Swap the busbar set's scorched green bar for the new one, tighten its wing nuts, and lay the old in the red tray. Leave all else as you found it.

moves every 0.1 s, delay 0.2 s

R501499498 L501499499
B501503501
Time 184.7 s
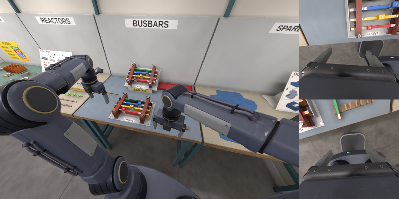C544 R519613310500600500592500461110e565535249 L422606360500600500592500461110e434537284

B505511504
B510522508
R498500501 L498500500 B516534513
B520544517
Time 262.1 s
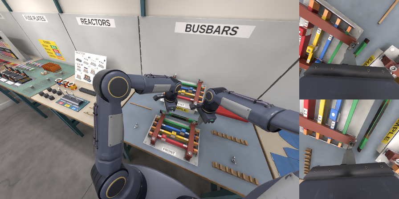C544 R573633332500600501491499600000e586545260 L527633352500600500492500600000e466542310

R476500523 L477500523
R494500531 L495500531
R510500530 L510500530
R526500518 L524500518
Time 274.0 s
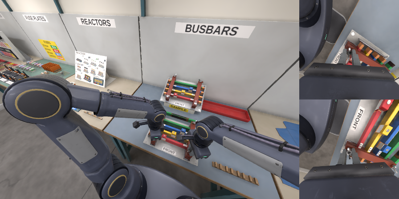C544 R550636295500600500492500600016e581536235 L504635314500600500492500600016e442536290

R500500500500500500514 L499500499500500500514
hold
hold
hold
hold
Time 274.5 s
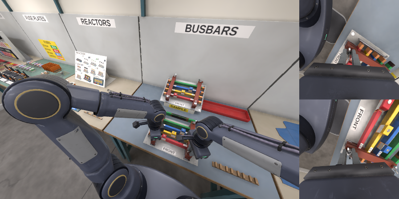C544 R550636295500600500492500600029e581536235 L504635314500600500492500600028e442536290

hold
R499495498 L500495499
R499488498 L500488499
R499483497 L499483497
R498483494 L498483494
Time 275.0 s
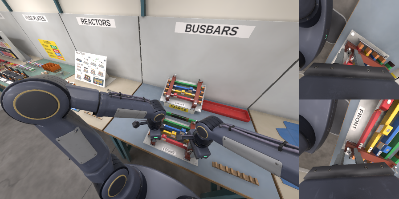C544 R550634294500600500492500600030e580536234 L504633314500600500492500600030e441536289

R496488490501500500482 L496488490500500500482
R495494487 L495494487
R496498489 L495498489
R498499494 L497500494
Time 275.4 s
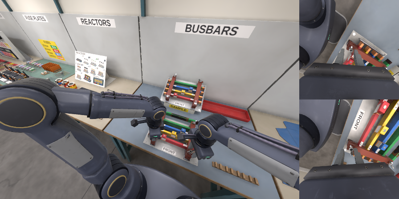C544 R549629291500600501492499600030e580536228 L503628311500600500492500600023e437536285

L499500498
hold
R500500500500500500488 L500499499500500500488
hold
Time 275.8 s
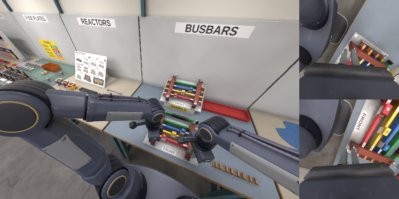C544 R548629290500600501492499600012e580536227 L502629310500600500492500600012e437536284

hold
L500500500
R500503499 L500503500
R500509499 L500509499
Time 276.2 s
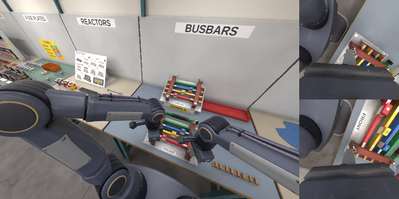C544 R549629290500600501492499600000e580536227 L502628310500600500492500600000e437536284

R500511499 L499511499
R499508499 L499509499
R499504499
L500501499
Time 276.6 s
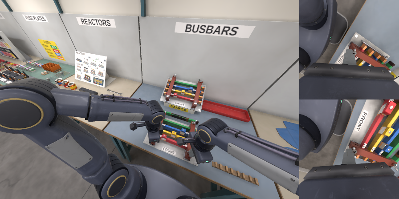C544 R549632290500600501492499600000e580536229 L502632310500600500492500600000e438536285

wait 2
R493500504 L494500505
R487500510 L488501512
R489500520 L489501520
R498500526 L497500525
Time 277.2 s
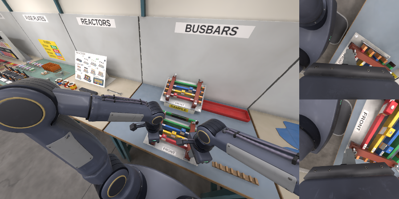C544 R547633291500600501492499600000e580536233 L501633311500600500492500600000e437536285

R513500525 L513500524
R526500516 L527500515
R532500498500500500500 L532499497
R527500481 L527499481
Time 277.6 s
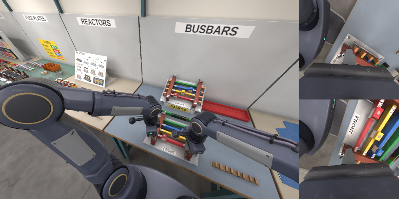C544 R549633300500600500492500600000e581537239 L503633320500600500492500600000e443537291

R510499468 L510499468
R494499466 L494500466
R478499475 L477500475
R469500490 L468500491
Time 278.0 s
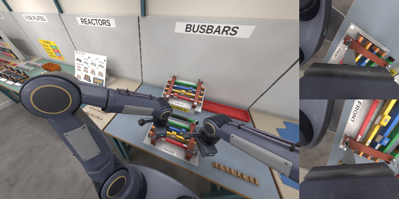C544 R556633292500600500492500600000e581536227 L510633312500600500492500600000e444536291

R469500509 L469500510
R476500523 L477500523
R494500532 L495500532
R510500531 L511500531
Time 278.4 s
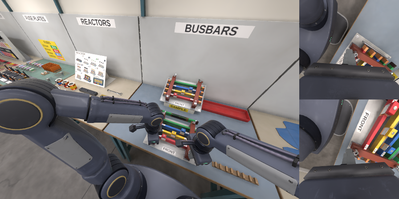C544 R546633291500600500492500600000e580536235 L500633311500600500492500600000e437536284

R526500518 L526500518
R533500503 L532500502e520502525
R529499484 L528499484
R516500471 L516499471
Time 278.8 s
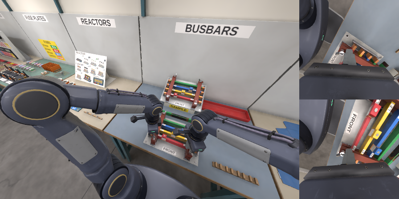C544 R551633301500600500492500600000e582537238 L505633320500600500492500600000e444537293

R498500467 L498499467
R483500470 L483500471
R471499485 L471500485
R467499502 L467500502
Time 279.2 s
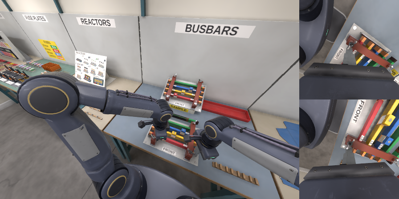C544 R555634291500600501492499600000e580536227 L509633310500600501492499600000e442536290

R474500520 L474500520
R487500530 L488500530
R506500531 L507500531
R521500524 L521500524
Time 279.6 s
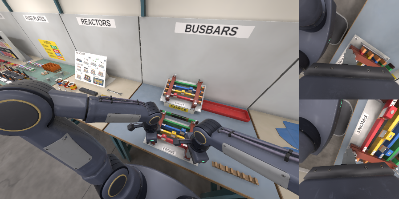C544 R545634293500600500492500600000e580536238 L499633313500600500492500600000e437536285

R531500507 L531500507
R531500490 L532500489
R521500474 L520499474
R506499467 L505499467
